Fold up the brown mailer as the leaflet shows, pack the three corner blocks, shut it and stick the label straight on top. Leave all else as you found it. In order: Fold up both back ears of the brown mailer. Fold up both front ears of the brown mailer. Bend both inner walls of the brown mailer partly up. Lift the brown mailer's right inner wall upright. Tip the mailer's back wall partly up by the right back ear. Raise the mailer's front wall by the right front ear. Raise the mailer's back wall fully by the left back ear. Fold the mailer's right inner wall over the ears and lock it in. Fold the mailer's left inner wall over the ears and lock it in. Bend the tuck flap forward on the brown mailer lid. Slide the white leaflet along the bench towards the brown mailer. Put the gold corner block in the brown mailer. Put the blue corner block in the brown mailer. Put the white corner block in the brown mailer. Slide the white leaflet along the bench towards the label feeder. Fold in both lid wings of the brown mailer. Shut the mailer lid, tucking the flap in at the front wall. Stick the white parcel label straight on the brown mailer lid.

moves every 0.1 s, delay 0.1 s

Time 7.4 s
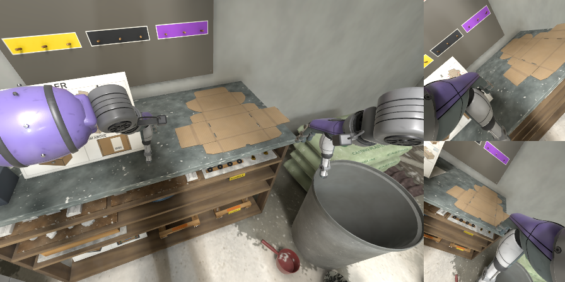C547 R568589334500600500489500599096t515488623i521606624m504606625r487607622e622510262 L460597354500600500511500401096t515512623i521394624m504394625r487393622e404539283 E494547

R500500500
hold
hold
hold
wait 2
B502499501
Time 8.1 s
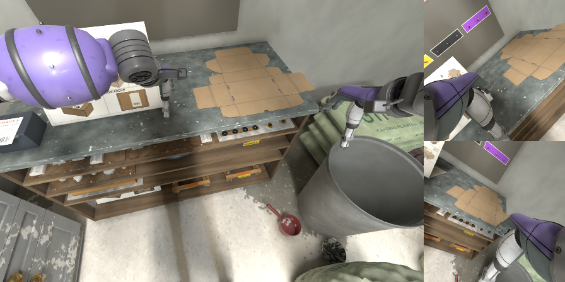C554 R575587330500600500496500600096t515488623i521606624m504606625r487607622e623509254 L470595359500600500504500400096t515512623i521394624m504394625r487393622e408537292 E498554

B512494506
B526487513
B540481520
B548477524
B550476525
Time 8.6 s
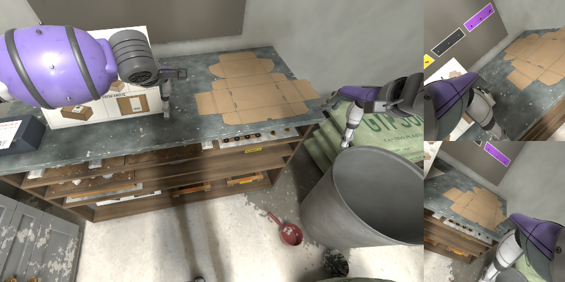C554 R575587330500600500496500600096t515488623i521606624m504606625r487607622e622509251 L470595359500600500504500400096t515512623i521394624m504394625r487393622e407537290 E498554

B546478523
B535483518
B521489511
B509495505
B511493506
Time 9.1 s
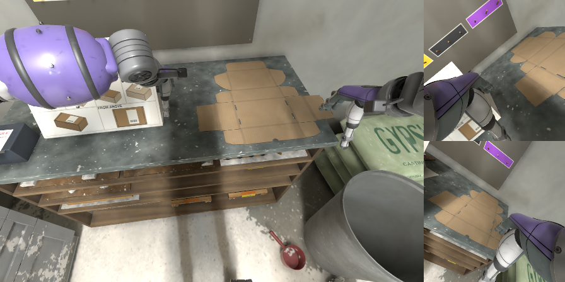C555 R575588330500600499496501600096t515488623i521606624m504606625r487607622e623508253 L470596358500600499504499400096t515512623i521394624m504394625r487393622e407537290 E498554

B523485512
B537477519
B546472523
B548470525
B543473522
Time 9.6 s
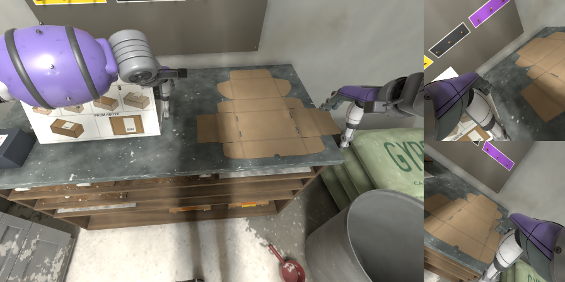C554 R575588330500600500496500600096t515488623i521606624m504606625r487607622e622509250 L470596359500600500504500400096t515512623i521394624m504394625r487393622e407537289 E498554

B534479518
B521487511
B509494505
B506496503
B508493505
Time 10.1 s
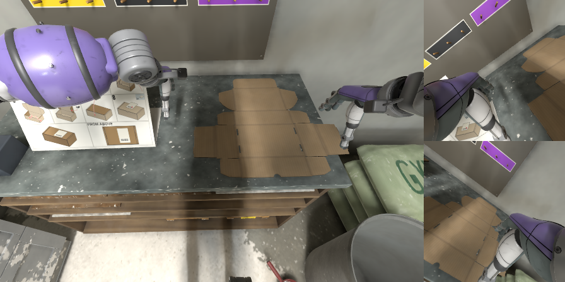C554 R575588330500600500496500600096t515488623i521606624m504606625r487607622e623508254 L470596359500600500504500400096t515512623i521394624m504394625r487393622e408537291 E498554

B509493505
hold
hold
B500499501
B501498502
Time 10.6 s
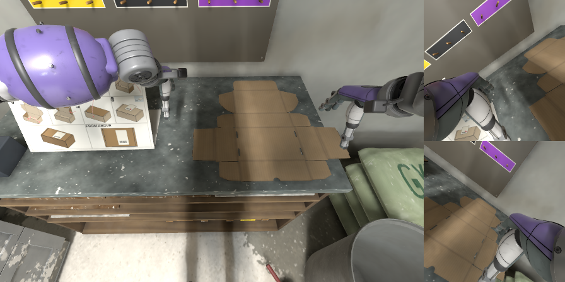C554 R575587330500600500496500600096t515488623i521606624m504606625r487607622e623509254 L470595359500600500504500400096t515512623i521394624m504394625r487393622e408537292 E498554

B503497502
B505497502
B505497502
B505496503
B505495503
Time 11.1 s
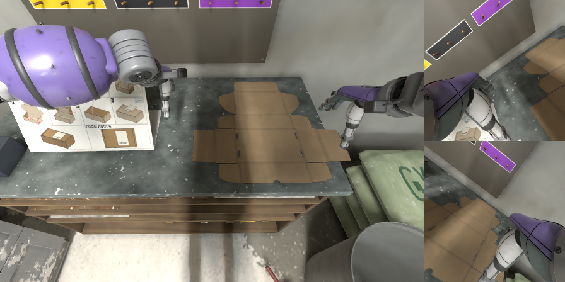C554 R575587330500600500496500600096t515488623i521606624m504606625r487607622e623509254 L470595359500600500504500400096t515512623i521394624m504394625r487393622e408537292 E498554

B506495503
B507495503
B508495504
B508494505
B508493505
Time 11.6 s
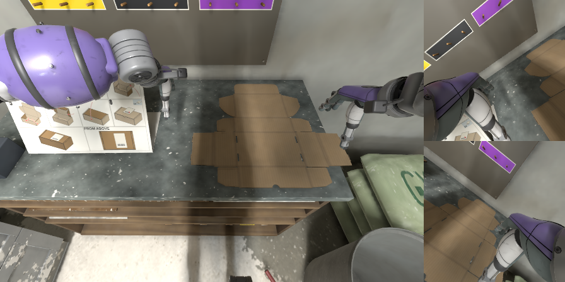C554 R576587330500600500496500600096t515488623i521606624m504606625r487607622e623509254 L470595359500600500504500400096t515512623i521394624m504394625r487393622e408537292 E498554

B508493504
B508493504
B509494505
B509493505
B509493505
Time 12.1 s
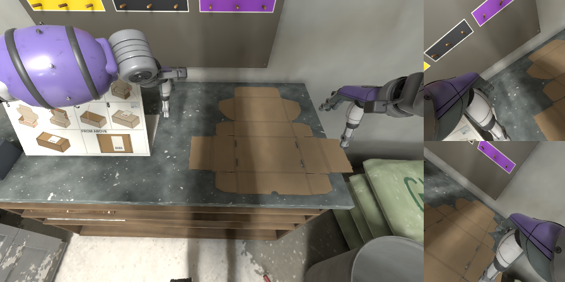C554 R575587330500600500496500600096t515488623i521606624m504606625r487607622e623509254 L470595359500600500504500400096t515512623i521394624m504394625r487393622e408537292 E498554

B509493505
B509493505
B508493504
B508494504
B508494505
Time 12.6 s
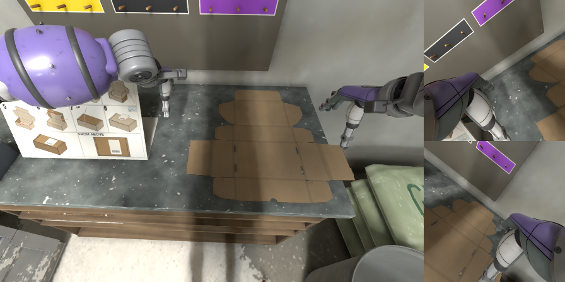C554 R575587330500600500496500600096t515488623i521606624m504606625r487607622e623509254 L470595359500600500504500400096t515512623i521394624m504394625r487393622e408537291 E498554

B508494505
B507494504
B507495503
B506495503
B506496503
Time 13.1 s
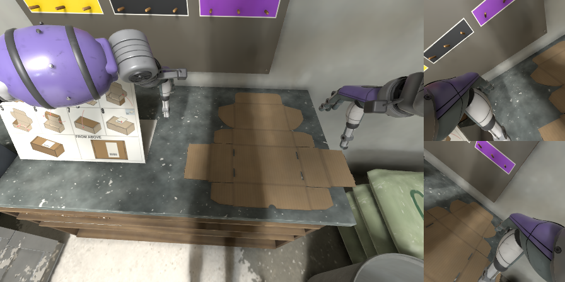C554 R575587330500600500496500600096t515488623i521606624m504606625r487607622e623509254 L470595359500600500504500400096t515512623i521394624m504394625r487393622e408537292 E498554

B505496503
B504497503
B503497502
B503497501
B502498501
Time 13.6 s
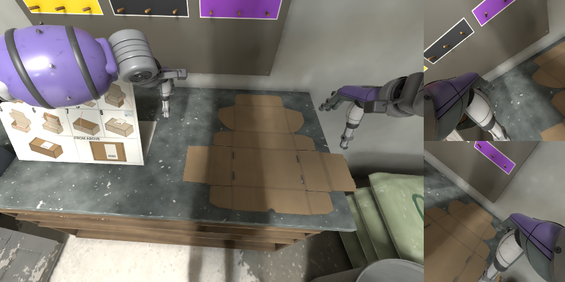C554 R575587330500600500496500600096t515488623i521606624m504606625r487607622e623509254 L470595359500600500504500400096t515512623i521394624m504394625r487393622e408537292 E498554

B502499501
hold
hold
hold
hold
hold
